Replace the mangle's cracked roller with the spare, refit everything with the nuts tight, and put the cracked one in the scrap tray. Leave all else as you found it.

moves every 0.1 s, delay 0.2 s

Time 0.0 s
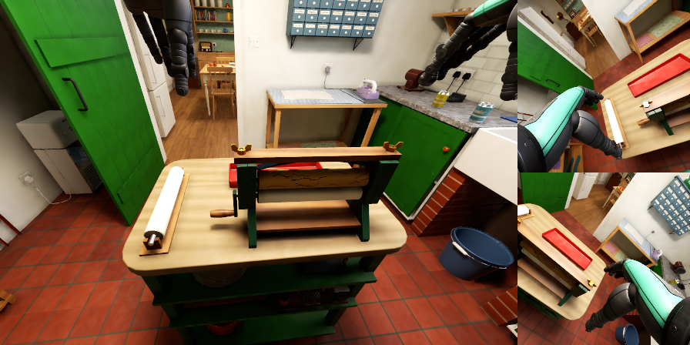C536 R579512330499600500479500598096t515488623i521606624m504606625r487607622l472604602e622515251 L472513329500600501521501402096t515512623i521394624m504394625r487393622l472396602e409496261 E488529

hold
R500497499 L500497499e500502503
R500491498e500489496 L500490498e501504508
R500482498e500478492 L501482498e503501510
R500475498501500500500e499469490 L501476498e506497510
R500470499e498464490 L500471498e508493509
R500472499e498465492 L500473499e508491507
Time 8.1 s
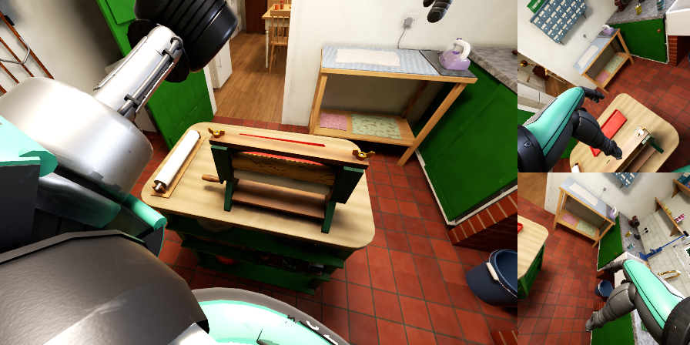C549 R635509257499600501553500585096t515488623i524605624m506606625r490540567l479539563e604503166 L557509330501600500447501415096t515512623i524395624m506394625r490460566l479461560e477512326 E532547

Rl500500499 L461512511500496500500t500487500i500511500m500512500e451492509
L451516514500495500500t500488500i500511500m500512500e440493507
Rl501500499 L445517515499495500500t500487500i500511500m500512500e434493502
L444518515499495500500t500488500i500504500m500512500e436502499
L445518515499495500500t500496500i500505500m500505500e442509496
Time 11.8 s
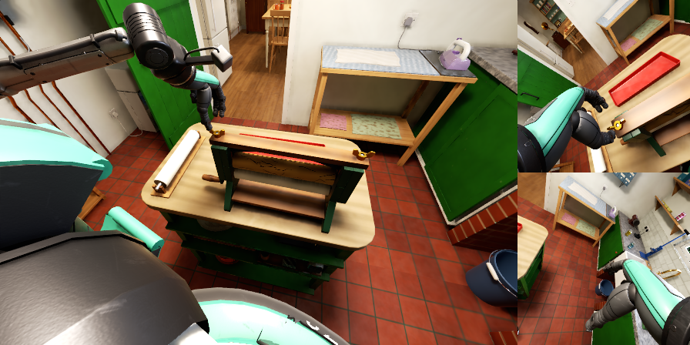C549 R636510257498600501554500584096t515488623i524605624m506606625r490540566l479539560e605505166 L470567354500600500475500403045t515483624i524423625m506423625r490459566l479461560e387529293 E532547

R518536498503507509500e510534500
R515542504503506510500e511540503
R510548512502505511500e513543511
R503552521501504512500e514545518
R495554532500502512500e513546526
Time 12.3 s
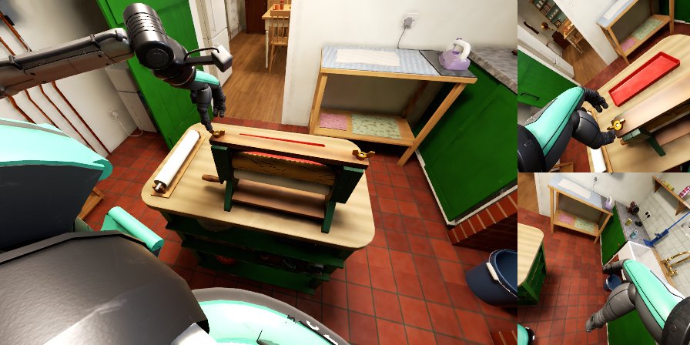C549 R643526256485599507562504578096t515488623i524605624m506606625r490540566l479539560e610520166 L470567354500600500475500403045t515483624i524423625m506423625r490459566l479461560e387529293 E532547

R484551544500499510500
R472547554499497508500
R461541562499495506500 L500499501
R450532567499492503500e504531558
R439524569498490500500e501521561
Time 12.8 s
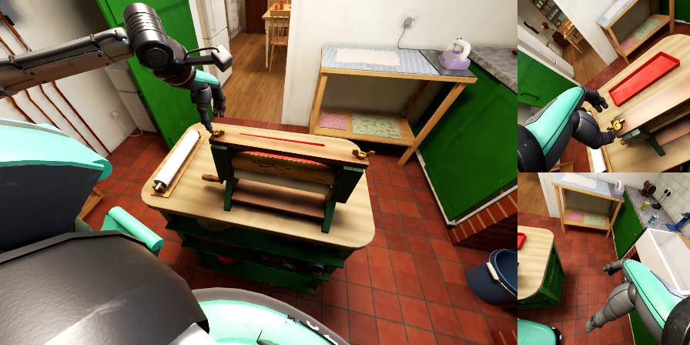C549 R637551274466594507561516578096t515488623i524605624m506606625r490540566l479539560e616543181 L470566354500600500475500403045t515483624i524423625m506423625r490459566l479461560e387529293 E532547

R431514568499489497500e497512564
R426507563500488494500e493506564
R424500556501488492500e489500562
R424497548501488490500e486494559
R427494541502489488500e484489554
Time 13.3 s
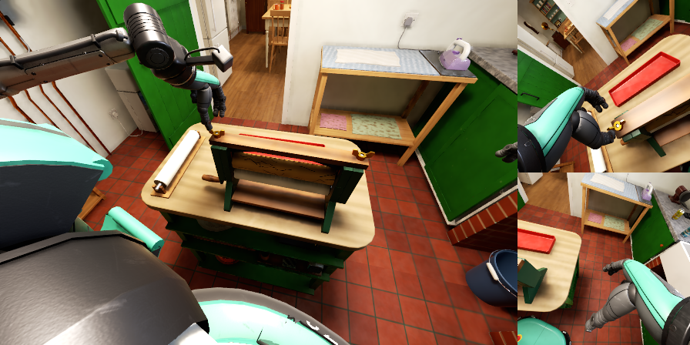C549 R610562305466594499548519585096t515488623i524605624m506606625r490540566l479539560e616553212 L470567354500600500475500403045t515483624i524423625m506423625r490459566l479461560e387529293 E532547

R432492532503490488500e483486547
R439492524504491488500e483486540
R447493518504493489500e483486534
R457494513503494491500e485489526
R468495509503495493500e488490519
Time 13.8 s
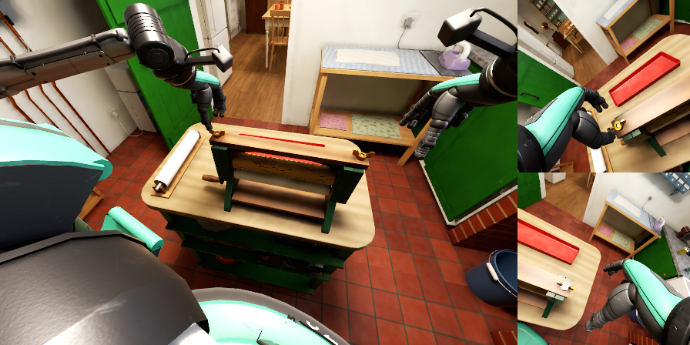C549 R572559327488599496532508594096t515488623i524605624m506606625r490540566l479539560e608548238 L470567354500600500475500403045t515483624i524423625m506423625r490459566l479461560e387529293 E532547

R479498505502497495500e492493512
R489499502501498497500
hold
R500500500
hold
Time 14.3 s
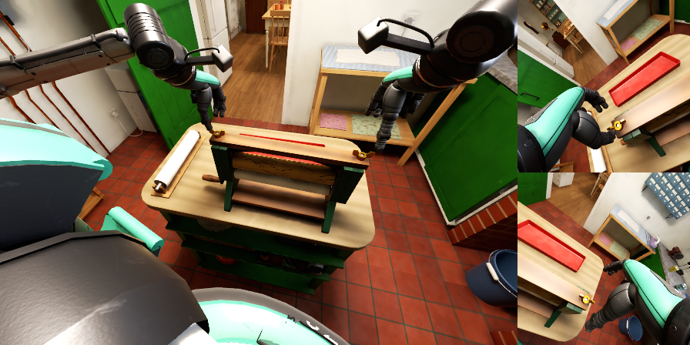C549 R557558331500600499526501597096t515488623i524605624m506606625r490540566l479539560e603543247 L470567354500600500475500403045t515483624i524423625m506423625r490459566l479461560e388529293 E532547

hold
R500508499t500502500i500496501m500498500
R500516499501500500500t500507501i500490501m500493500
R500522500t500511501i500486501m500488500
R500520500t500515501i500488500m500488500
R500513500t500512500i500489500m500488500
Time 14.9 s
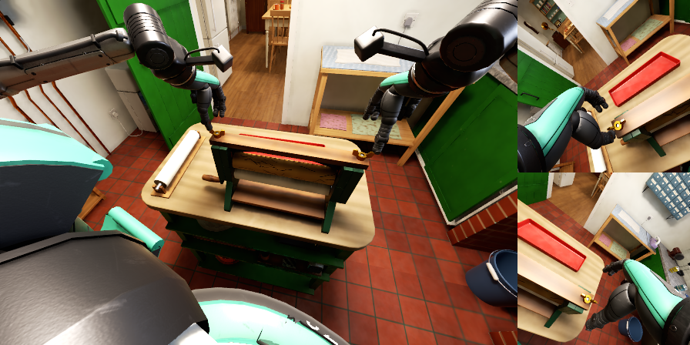C549 R557561331500600500525500597096t515490623i524601625m506604625r490540566l479539560e603545247 L470567354500600500475500403045t515483624i524423625m506423625r490459566l479461560e387529293 E532547

Rt500511500i500489500m500488500
Rt500512500i500489500m500488500
Rt500506500i500496500m500489500
Rt500504500i500496500m500495500
Rt500503500m500496500
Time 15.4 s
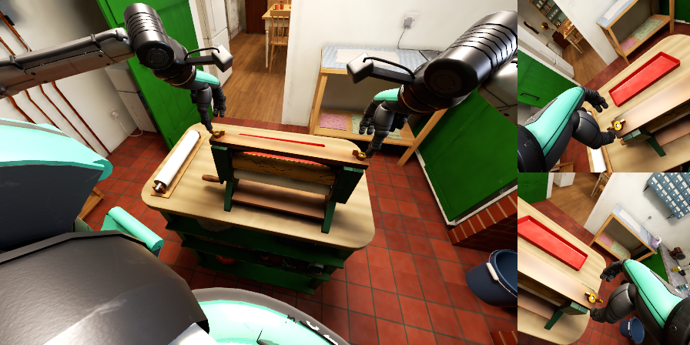C549 R557566331500600501525499597058t515509624i524581626m506584625r490540566l479539560e603548245 L470567354500600500475500403045t515483624i524423625m506423625r490459566l479461560e387529293 E532547

Rt500499500i500499500m500499500
Rt500509499i499495499m500495499r500500499l500500499
Rt500502500i500499500m500499500r500500501l500501500
Rt500507499i500496499m500497499r500501500
Rt500498500i500502500m500502500r500500501l500500501
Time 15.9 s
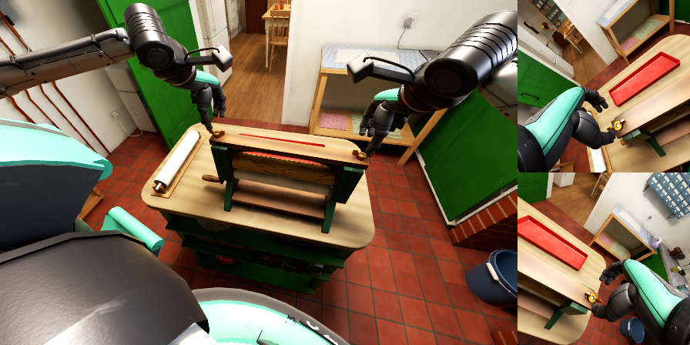C549 R557566331500600500525499597044t515517624i523576625m506576625r490540565l479539559e603548245 L470567354500600500475500403045t515483624i524423625m506423625r490459566l479461560e387529293 E532547

Ri500502500
hold
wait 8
R505506502 L504503500
R509512503500499500500 L509507500
R509519504 L513513500
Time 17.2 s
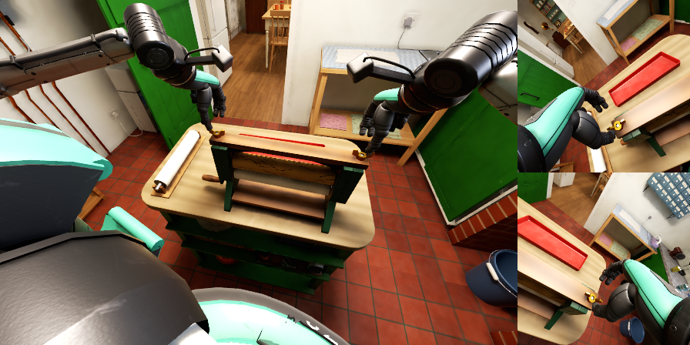C549 R557566331500600500525499597046t515517624i524577625m506577625r490540566l478539560e603548245 L470567354500600500475500403045t515483624i524423625m506423625r490459566l479461560e387529293 E532547

R506521503500499501500 L513516501
R503519502 L508516500
R501514501 L503515500
R499508500 L500512500
L499510500
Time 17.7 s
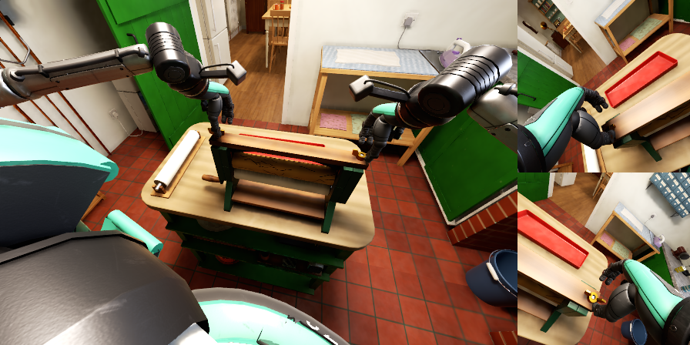C549 R560574333499600500524500597046t515517624i524577625m506577625r490540566l478539560e604552243 L475572354500600500475500403045t515483624i524423625m506423625r490459566l479461560e390529297 E532547

L499510501
R499506502t501498501 L500510502500500501500t499502501
hold
Rt501497501 L499510501
Rt501497501
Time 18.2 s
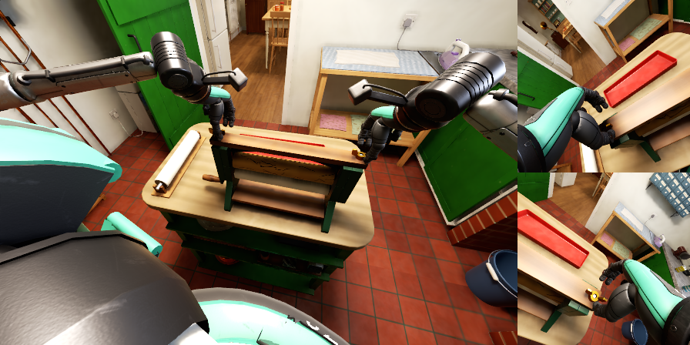C549 R560575334499600501524500597044t515518623i524577625m506577625r490540566l478539560e604552244 L475575355501600500475500403045t515482624i524423625m506423625r490459566l479461560e390530298 E532547

Lt500502501
hold
R500504501t501496501 L499506501
R500499501 L500499500
R500497501 L502495500t500503501
Rt501496501 L504495501t500503501
R500497499t500501500 L505497503t501500500
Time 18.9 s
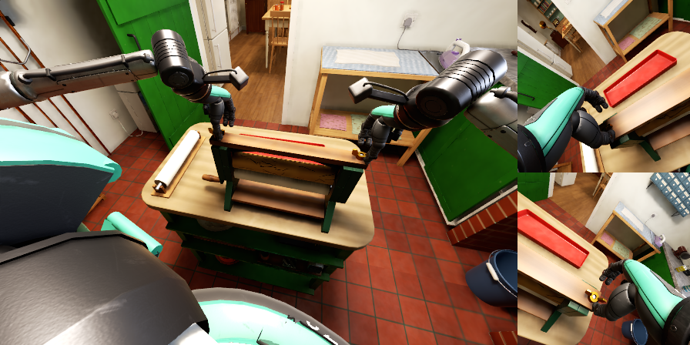C549 R560575333499600500524500597045t515518624i524577625m506577625r490540566l478539560e604552243 L476574355500600499475499403045t515482624i524423625m506423625r490459566l479461560e390530298 E532547

R500498499 L505499505t500499499
R501499501 L504499508t500498499
R503500503 L503499509
R504500505 L502500510
R505500506 L500500511t501495500
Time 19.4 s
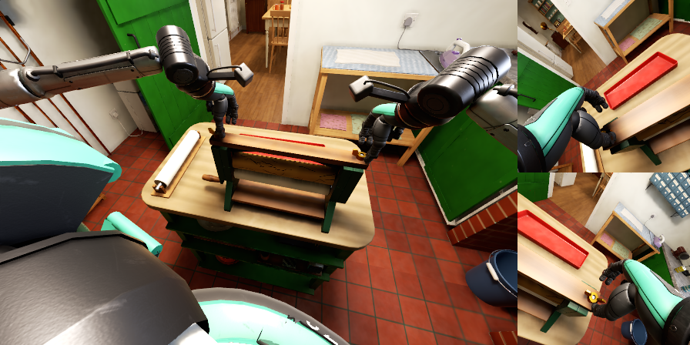C549 R560574333499600500524500597047t515515625i524577625m506577625r490540566l478539560e604552243 L477573356500600500475500403049t515486625i524423625m506423625r490459566l479461560e392530301 E532547

R505500507 L497500511t501494500
R504500508t500502499 L493500511t501493499
R503500510t499504499 L489500510t499493499
R501500511t499506499e497495506 L486500508t498493499
R498500512t499507499 L483500504
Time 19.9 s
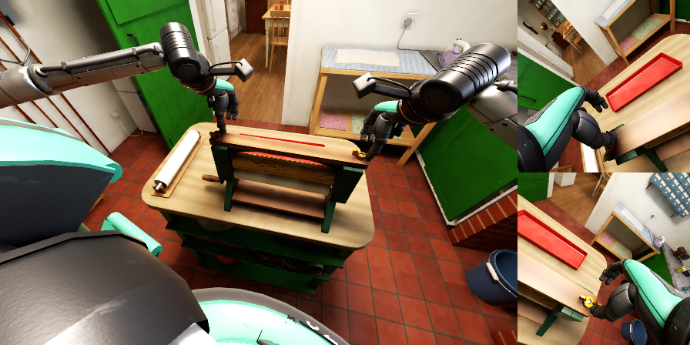C549 R562574336499600500524500597050t516512625i524577625m506577625r490540566l478539560e603551244 L477573361500600500475500403048t517486625i524423625m506423625r490459566l479461560e393530302 E532547

R493499512t500508499 L481501498t496497500
R488499511 L483501491e488501482
R484499508t502507500 L488501484t495502500
R482500503t504505500 L495501481t496505500
R481499496 L502501481t497507501
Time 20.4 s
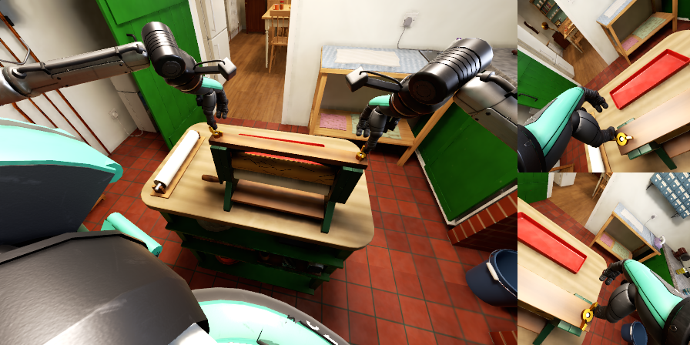C549 R560574341499600500524500597046t512516624i524577625m506577625r490540566l478539560e600550248 L469573362500600500475500403039t517477624i524423625m506423625r490459566l479461560e388529295 E532547

R483500489t505500500 L509500483t499508501
R488501483t504497501 L515499487t501508501
R497501480t503495501 L519499494
R505501481t502494501 L520499501t503505500
R513500484t501494501 L517500508t504503500
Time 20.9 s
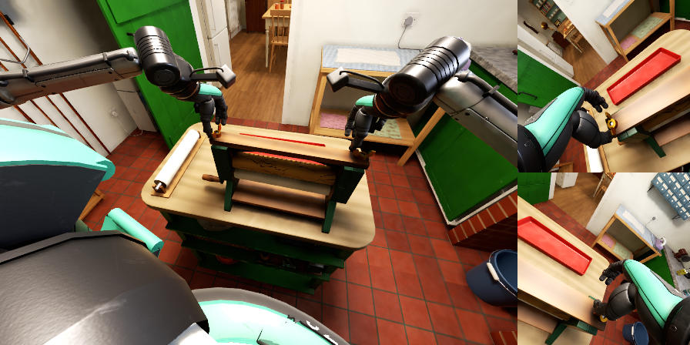C549 R553574339500600501524500597039t516523623i524577625m506577625r490540566l478539560e599550249 L471573353500600500475500403045t511483624i524423625m506423625r490459566l479461560e388529293 E532547

R517500489t499494501 L513500514t505500500
R519500496t498494500 L507500517t506497500
R519501504t496495500e506496493 L501499518t505495500
R517500511t495497500 L494499517t504493500
R512499517t494499500 L488500515t502492500
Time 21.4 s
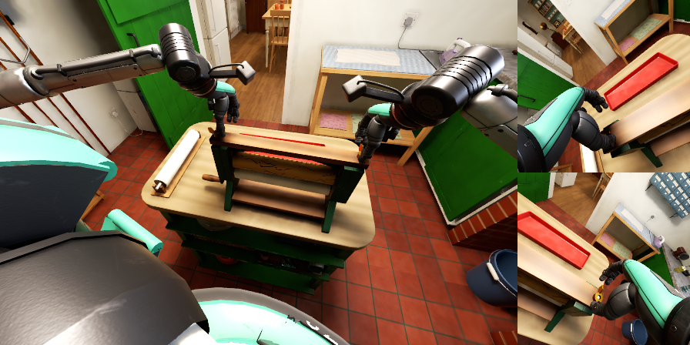C549 R558574332499600501524500597046t519516625i524577625m506577625r490540566l478539560e603551243 L478573358500600500474500403052t514490624i524423625m506423625r490459566l479461560e393530302 E532547

R505500519t494502500 L483500509t500492500
R497499520t495505499 L480500503t497493500
R489499517t498507499 L481500496t495494500
R483499512t500508499 L483501489t494496499
R480499505t503508500 L488501484t493499499
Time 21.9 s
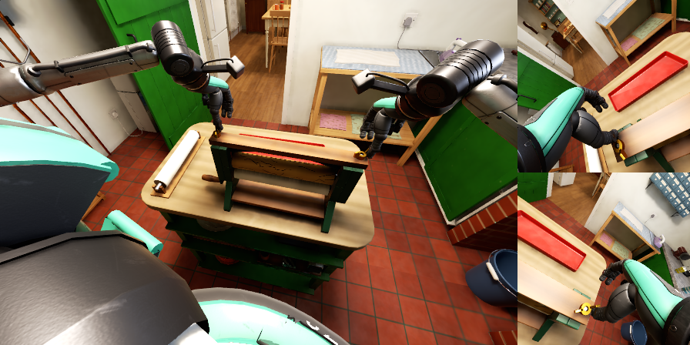C549 R562574340499600500524500597053t512510625i524577625m506577625r490540566l478539560e601550246 L473573363500600500475500403046t521483625i524423625m506423625r490459566l479461560e391530299 E532547

R479499497t505507500 L494501481t492503500
R481499489t506505501 L502500481t494506500
R486500483t507501501 L509500483t497508501
R495501480 L516499487t500508501
R503501480t504496500 L520499493t502507501
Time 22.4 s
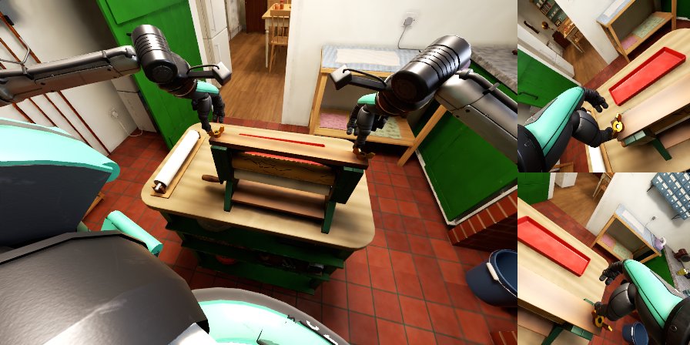C549 R555574342499600500524500597042t511520624i524577625m506577625r490540566l478539560e598550250 L468573357500600500475500403039t513477624i524423625m506423625r490459566l479461560e387529292 E532547

R511500483500500500500t502494500 L520499501t503505500
R517500488t500493500 L517499509t505503500
R520500495t498493500 L513499514
R520500502e507496492 L507499517t506498500
R517500509t495496500 L500500518t505495500
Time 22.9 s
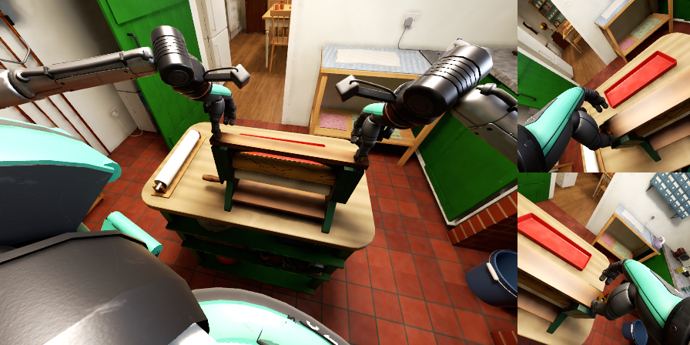C549 R555574333500600501524499597042t519520624i524577625m506577625r490540566l478539560e603552244 L476573354500600500474500403049t510487624i524423625m506423625r490459566l479461560e391530299 E532547

R513499516 L493500518t504493500
R506500519t494501500 L487500514t502492500
R498499520t495504500 L483500509t500492500
R491499518t496507500 L481500502t498492500
R484499513t499508500 L481500496t496494500e488501483
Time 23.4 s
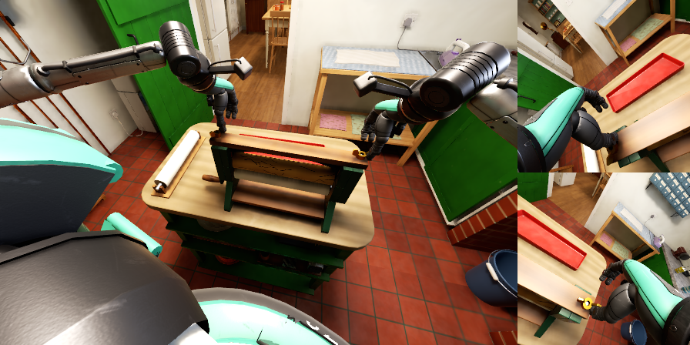C549 R563574338499600500524500597053t516510624i524577625m506577625r490540566l478539560e603550245 L476573363500600500475500403050t519488624i524423625m506423625r490459566l479461560e393530302 E532547

R480499506t502509500 L483500489t494496500
R479500499t504508500 L488501484t493499500
R481499492t506506500 L495500481t492503500
R484500484t507503501 L502500480t493506500
R492500480t507498501e507500492 L509500483t496508500
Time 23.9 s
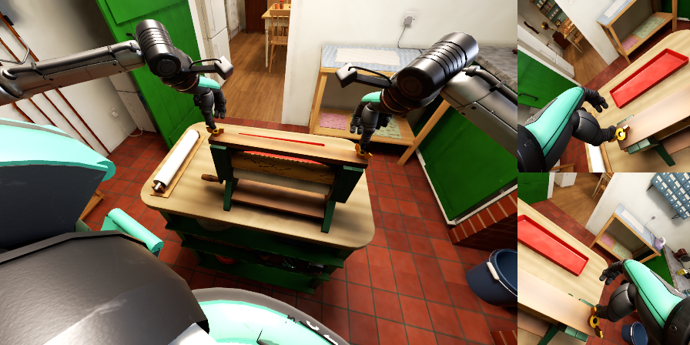C549 R556573342500600500524500597044t509518624i524577625m506577625r490540566l478539560e598549250 L469572360500600500475500403038t518476624i524423625m506423625r490459566l479461560e387529294 E532547

R501500479t505496501 L515500487t499508500
R510500482t503494500 L520499494t502507500
R516501486t500493500 L520499502t504506500
R519500493t498493500 L517499509t505504500
R520499501 L513499514t506501500
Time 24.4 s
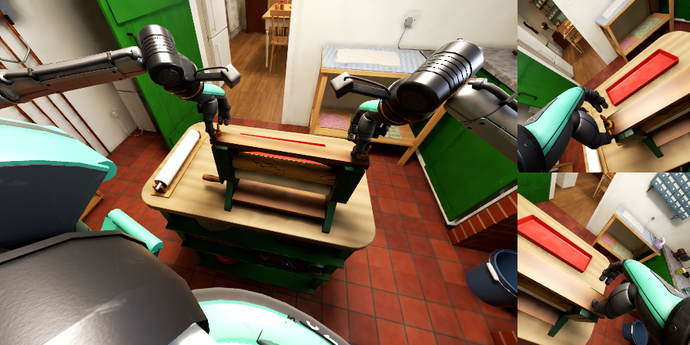C549 R554573334500600501524499597041t519521624i524577625m506577625r490540566l478539560e602550246 L474572353500600500475500403046t509484624i524423625m506423625r490459566l479461560e389529295 E532547

R516499504t496496500 L508499513t506498501
R510500504t495498500 L504500508t505495501
R504500502t494500500 Lt504493501
Rt494502500 Lt502492500
Rt495503500 Lt501493500
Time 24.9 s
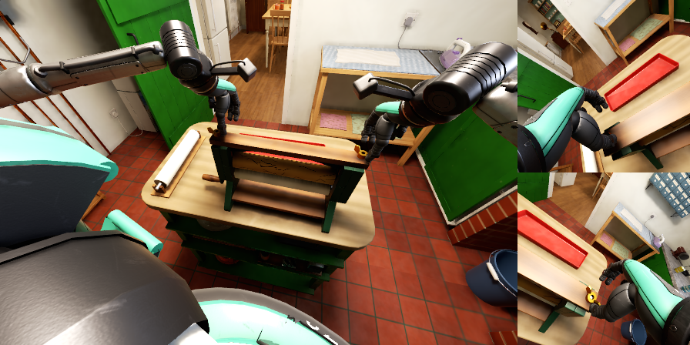C549 R561573333499600500524500597050t518512625i524577625m506577625r490540566l478539560e604550242 L479572358500600500475500403052t515490624i524423625m506423625r490459566l479461560e393530302 E532547

Rt496504499 Lt500493499
R502500504t497505499 L499499505
R505500511 L496499512t499495499
R504499517t499505500 L492499515
R500499520t499506500 L486500514t497497500
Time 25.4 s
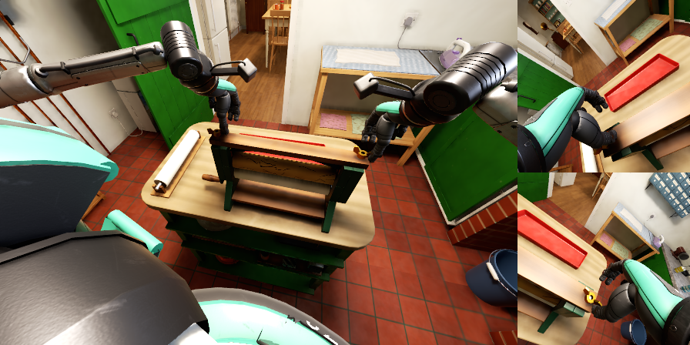C549 R562573334499600500524500597049t514513624i524577625m506577625r490540566l478539560e604550243 L479572359500600500475500403046t518484624i524423625m506423625r490459566l479461560e393530302 E532547

R492499519t500506500 L482500508
R485499514t502506500 L480500501t496499500
R480499507 L482500494
R479499499t505504500 L485501487t495501500
R481500492t505502500 L490501483t495503500
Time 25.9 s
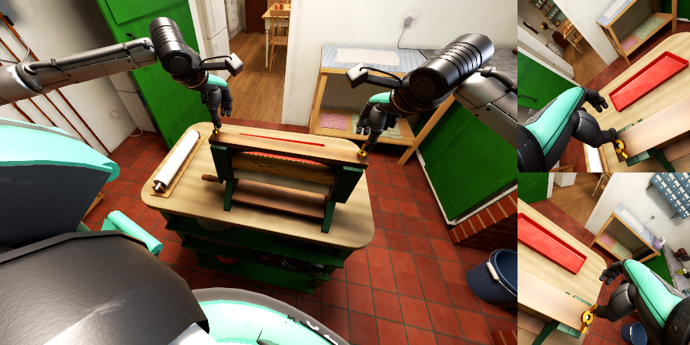C549 R560573342500600500524500597046t511517624i524577625m506577625r490540566l478539560e599549249 L472572363500600500475500403042t518480624i524423625m506423625r490459566l479461560e390530299 E532547

R485500485t506499500 L496500480t496505500
R492500481 L504500481t498506500
R500500479t503495500e510501488 L511499483t500507500
R508500481t502494500e512499486 L517499489t501506501
R515500486t500493501 L520499495t502505501
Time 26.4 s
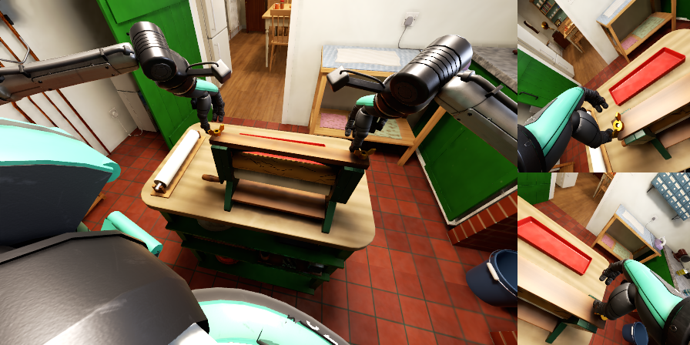C549 R553573339500600501524500597040t515522624i524577625m506577625r490540566l478539560e599550249 L468572357500600500475500403041t512479624i524423625m506423625r490459566l479461560e387528291 E532547

R518500492 L519500503t503504501
R520500499t497495501 L517500509t505501500
R518500507t496497500 L512499515t506499500
R516500514t495498500 L506499518t506497500
R509499518t494500499 L499499519t505495500
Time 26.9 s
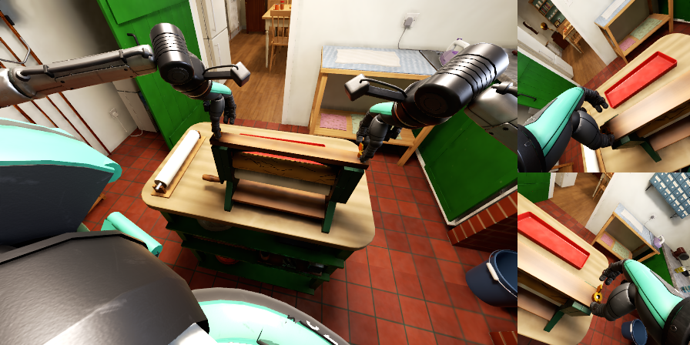C549 R559573333499600501524500597047t520515625i524577625m506577625r490540566l478539560e604551243 L477572355500600500474500403051t511489625i524423625m506423625r490459566l479461560e391530299 E532547

R502499520t494503499 L493500517t503493500
R494499519t496506499 L487500513t501492500
R487499516t498508500 L482500508t499492499
R482500509t501509500 L480500501t497493499
R479500502t504509500 L480500494t495495499
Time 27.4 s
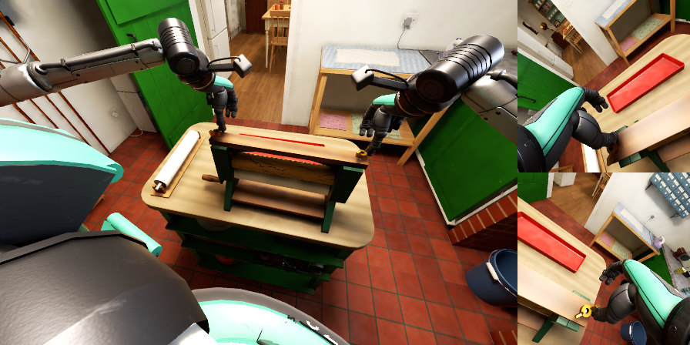C549 R562573340499600500524500597053t512510624i524577625m506577625r490540566l478539560e601549247 L476572363500600500475500403049t519487625i524423625m506423625r490459566l479461560e392530302 E532547

R480499494t506507500 L484500488t494497500e488501482
R482499487t507504500 L489500483t492500500
R489500482t507500501 L496501481t492503500
R497500479t505497501 L503501480t494506500
R506500480t503495501 L511500483t498508501
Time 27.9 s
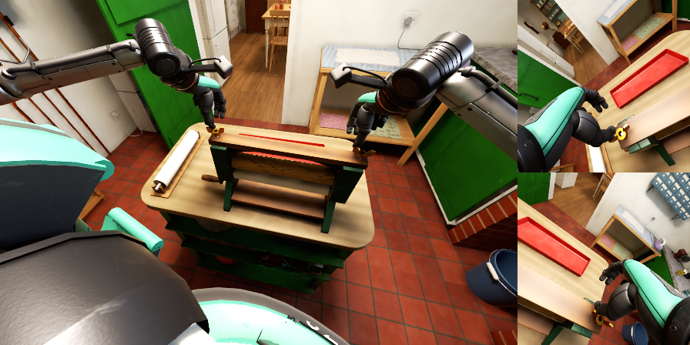C549 R554573340500600501524500597040t512523623i524577625m506577625r490540566l478539560e598550250 L469571360500600500475500403039t517476624i524423625m506423625r490459566l479461560e387529293 E532547

R513500484t501494501e512498486 L517499488t500508501
R518500491t500493500 L520499496t502507501
R521500498t498494500 L519499503t504505501
R519500505t496495500 L516499510t505503500
R516500512t495496500 L512499515t506500500
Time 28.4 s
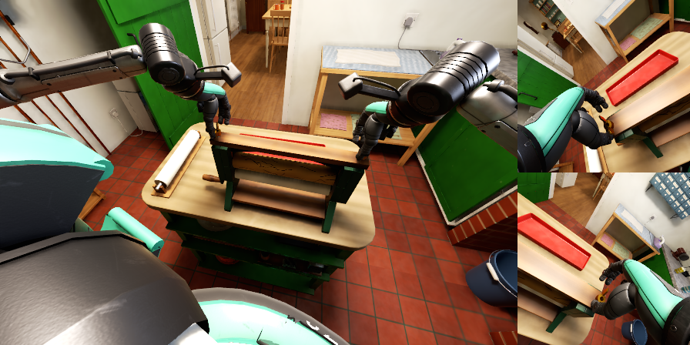C549 R557573333500600501524499597043t520519625i524577625m506577625r490540566l478539560e603550244 L474572353500600500475500403047t509484624i524423625m506423625r490459566l479461560e389530296 E532547

R510499517t494499500 L506499518t506497500
R504499520t494502500 L499500519t506494500
R496499520t495505500 L492500516t501496500
R487500516t499504500 L486500512
R482499509t501503500 L482500506
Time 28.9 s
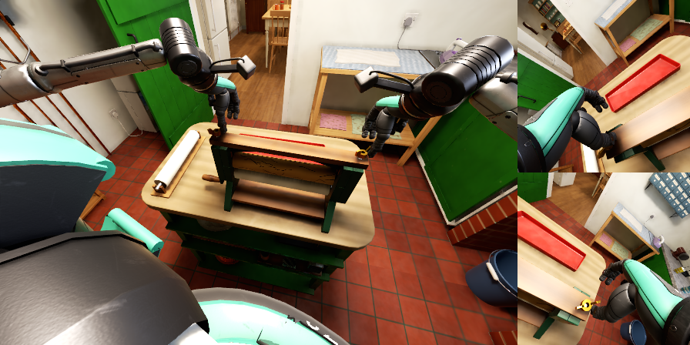C549 R563573338499600500524500597050t515512625i524577625m506577625r490540566l478539560e602549245 L478572360500600500474500403049t516486624i524423625m506423625r490459566l479461560e393530303 E532547

R480499501 L480500499t499499500
R482499494t502501500 L483499492
R485500487 L487499486
R492500483 L493500483
R498500481 L499500481
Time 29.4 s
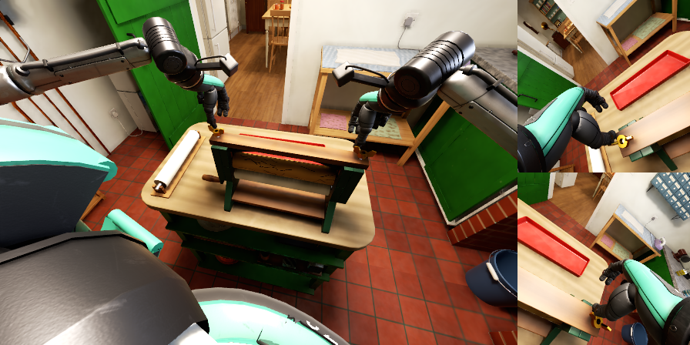C549 R555573342500600501524500597046t514516625i524577625m506577625r490540566l478539560e598549250 L470572362500600500475500403046t516484624i524423625m506423625r490459566l479461560e390529296 E532547

R505500482 L506500483
R512500485 L512499486
R516500491 L516499492
R518500499 L518500499
R515501503e505496495 L514500503
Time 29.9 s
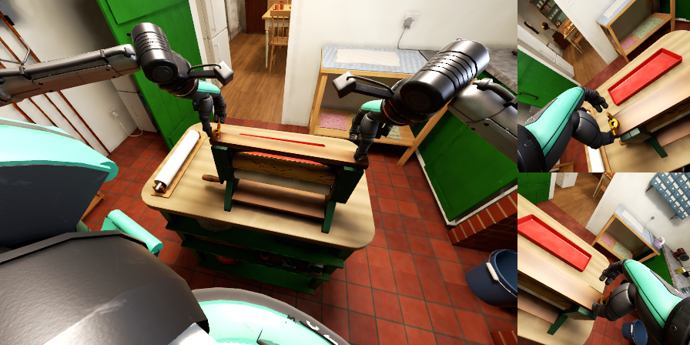C549 R555573333500600501524499597046t515516625i524577625m506577625r490540566l478539560e602551246 L470572354500600500475500403046t515484624i524423625m506423625r490459566l479461560e387529293 E532547

L508500503
hold
hold
hold
hold
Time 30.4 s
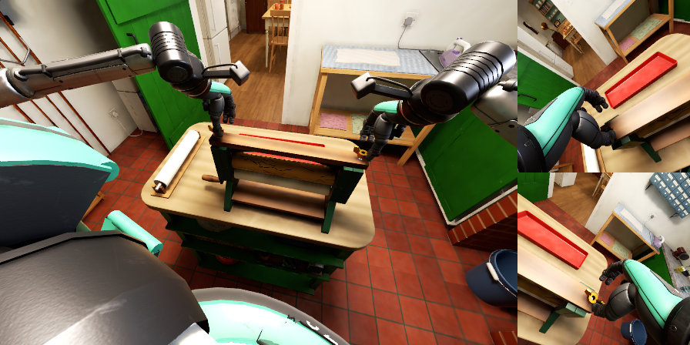C549 R560573333499600500524500597046t515516625i524577625m506577625r490540566l478539560e604550243 L476572354500600500475500403046t515484624i524423625m506423625r490459566l479461560e390530298 E532547

hold
R496500494503509499500t500505499i500495500m500496500 L496500494503508499500t500495500i500505500m500505500
R491501489505517498500t500505499 L491501489505516498500e482499468
R486501487504522498500t500504500m500496500 L486502487504520498500t500499500i500501500m500501500
R487500489501521499500t500503500i500499500m500499500r500500499l500500499 L487501490502519498500t500495499i500502499m500502499r500500498l500500499
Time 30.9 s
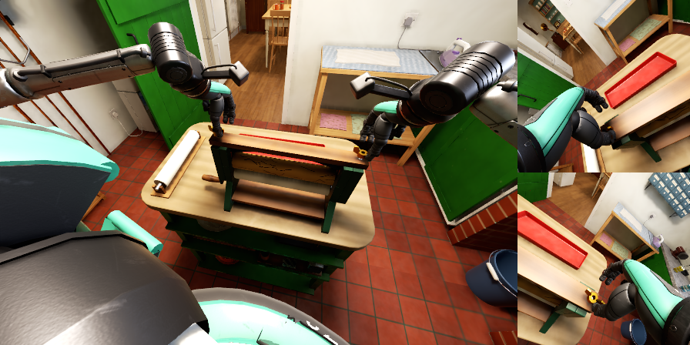C549 R560573333500600502527498596044t515517624i524577625m506577625r490540566l478539560e604550243 L476572353500600501471501404044t515483624i524424625m506423625r490459566l479461560e389529296 E532547

R492500495500514500500t500507499i500498499m500498499r500500497l501500497 L492501495500512499500t500499500i500503500m500502500r500501500l501500500
R498501499t500503500i500496500m500496500r500501500l501500500 Lt500496500i500505500m500505500
Rt500503500r500500501 Lt500497500r500500501l500500501
Rt500501501i500497501m500497501l500500501 Lt500496500i500505500m501505500
Rt500503500i500496500m500496500 Lt499496500i500505500m501505500
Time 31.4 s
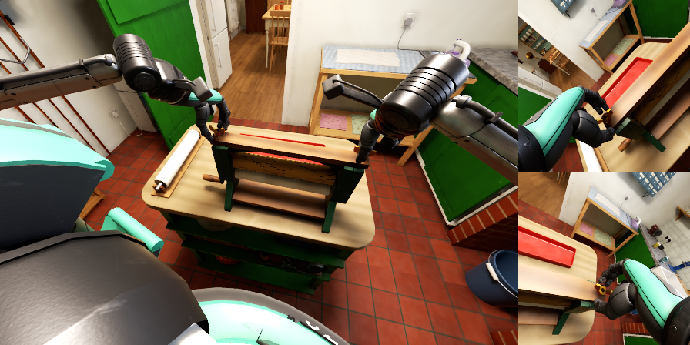C549 R555573329502600505552494585031t515525624i524571625m506572624r490540565l479539558e601552247 L471573350503600504449505414034t515478624i524429625m506429625r490460566l479461559e384529284 E532547

Rt500503500i500495500m500496500 Li500505500m500505500
Rt500504500i500495500m500496500 Lt500497500i500505500m500505500
Ri500495500m500496500 Lt500496500i500505500m500505500
Rt500503500i500495500m500496500 Lt500496500i500505500m500505500
Rt500504500i500495500m500495500 Lt500496500i500505500m499500500
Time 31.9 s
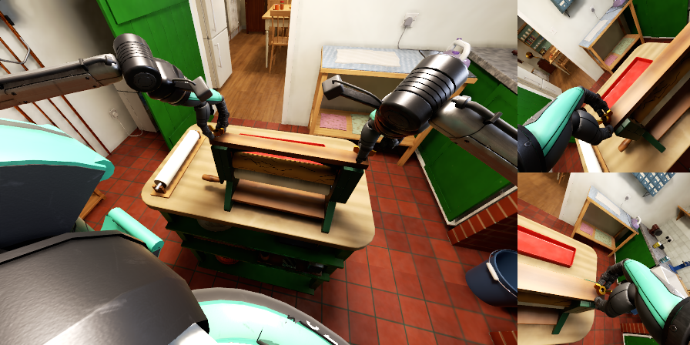C549 R555574329502600505552495585022t515528624i524564625m506566625r490540566l479539560e600552247 L471573350503600504449505414022t515473624i524436625m506436625r490460566l478461560e384529284 E532547

Ri500499500m500501500 Lt500496500i500506500m500499500
Rt500504500i500501500 Lt500496500i500500499
Rt499504500 Lt500498500i500499500
Rt499504500 Lt500497499i499504499m500503499r500500499l500500499
Rt500504500 Lt501496499i499507499m500504499r500500497l500500497
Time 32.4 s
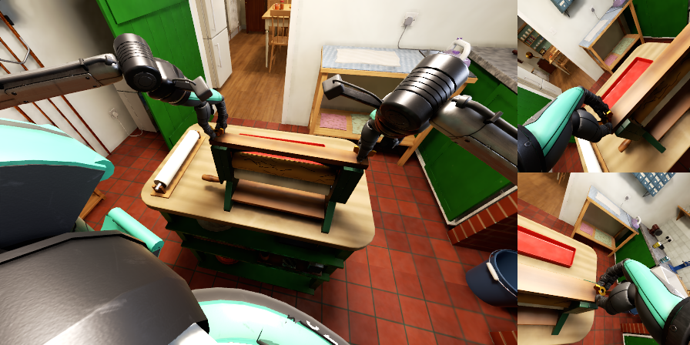C549 R555574329502600505552495585015t516533624i524562626m506564625r490540566l479539560e600552247 L471573350503600504449505414013t515468624i524442626m506437626r490460566l478461560e384529284 E532547

Rt500501499i500497499m500499499 Lt500498499i499506499
Rt501503499i499495499m500497499r500501498l500500498 Lt501497499r500500497
R500500500500499500500r500500497 L499499499500499500500t501495499m500503499r500500497l501499498
R500500500500493500500t501505499i499497499l501500497 L499500499500493500500i499505498l501499498
R500499499500485500500t501506498r500500497 L500500499500485500500m500504498r500500497l501499498
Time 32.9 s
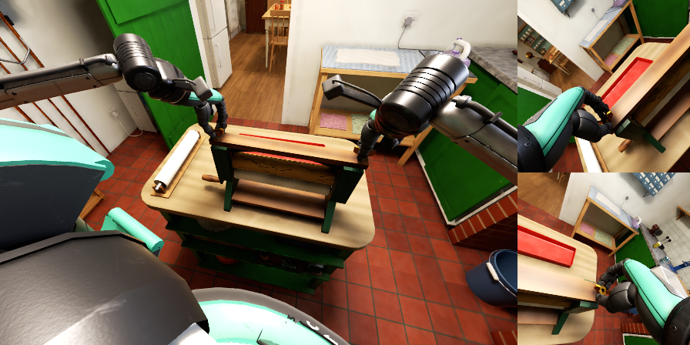C549 R555574329502600505552495585013t515535624i524561626m506565625r490540566l479539559e600552247 L471573350503600504449505414012t515467624i524442626m507438626r490460563l478461557e383529284 E532547

R500499499500478500500r500500497l501501498 L500499499500479501500t501494498r500499498l500500498
R500500499500474500500i500497499r500500497l500500498 L500499499500475501500t501493498i498506498m499505498r500499498l500500498
R500499500501472500500i500496499m500498499r500501497l500500498e513498482 L500499499500474501500r499499498l500500498
R500498499501472500500t501507498m500497499l500500498 L500499499500473500500r499499498l500499498
R500496499501473500500r500501498l500501498 L500497499500475501500i499507498r499499498l500499498
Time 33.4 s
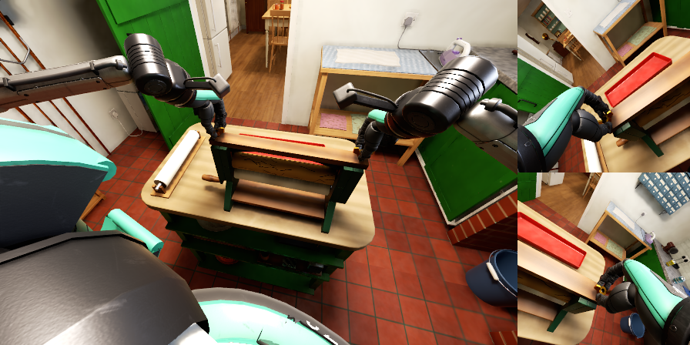C549 R555574329501600505527495596012t515536624i524561625m506564625r490540561l479540555e604552242 L471572350502600505473505404011t515466624i524442626m507438625r491459559l479460554e385529289 E532547

R500495500500476500500r500501498 L500495499500477501500
R500491500500485500500t501508498i499496499l500501498 L500491499500486501500
R500488500r500501498 L500488499t501492498r500499499
R499487499l500501499 L500487499t500493498i499503499
R499488499l500501499 L500488500500500500500t500494498m500503499r500499500
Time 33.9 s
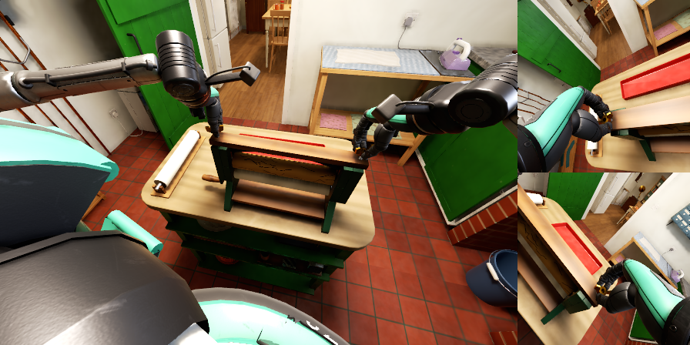C549 R556572329499600505486495599011t515536624i524560625m506564625r490541558l478541553e608551236 L472571350500600505512505401010t515467624i524444625m506439625r490458557l478459552e392530300 E532547

R500492499r499501499 L500493500r500500501l500500501
L500497500
hold
R500500500
hold
